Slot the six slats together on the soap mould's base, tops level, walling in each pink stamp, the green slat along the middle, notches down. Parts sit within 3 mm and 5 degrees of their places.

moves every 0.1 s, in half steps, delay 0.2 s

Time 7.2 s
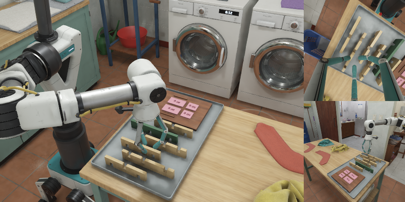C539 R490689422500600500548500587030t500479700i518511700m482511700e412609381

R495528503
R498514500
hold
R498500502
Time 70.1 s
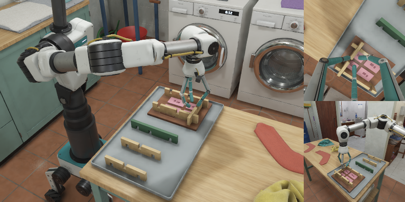C539 R534693486503600498407504537029t500479700i518511700m482510699e464605435

R382496376501428504500e380514378
R377498373501424504500e369520385
R377498373499424504500
R379498374498424502500
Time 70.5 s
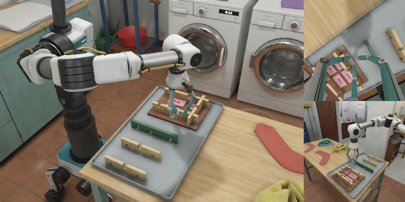C539 R517692467503600500400503500029t500479700i518511700m482510699e447604416

R379498374498424502500
R379498374499424504500e348540428
R379498374499424504500e344542441
R379498374497424505500e343542454
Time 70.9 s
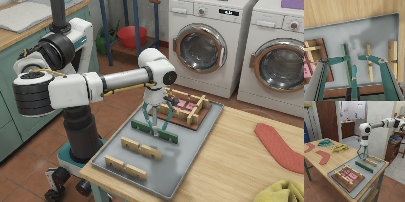C539 R496693445503600501410503457029t500479700i518511700m482510699e423609399

R385506383497428503500e350546466
R399516399497436503500
R423522424498450502500
R451522451498468502500
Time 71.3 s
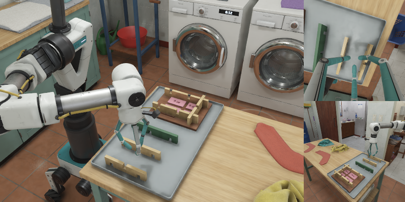C539 R477693424501600500436501424029t500479700i518511700m482510699e397616390

R474514475498482502500
hold
R496502499
hold
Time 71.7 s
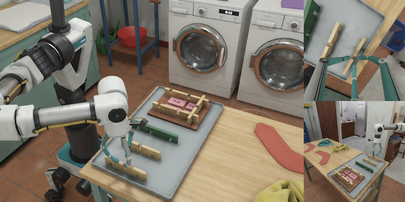C539 R468697416500600500451500413029t500479700i518511700m482510699e384622389

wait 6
R501496504
hold
hold
hold
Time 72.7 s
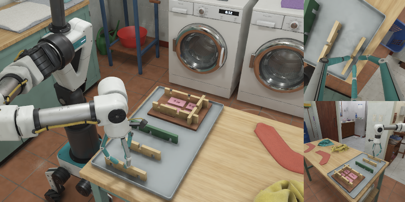C539 R468697415500600500451500413029t500479700i518511700m482510699e383622389

R501502504
R501508506
R501520506
R501530504
R500538502
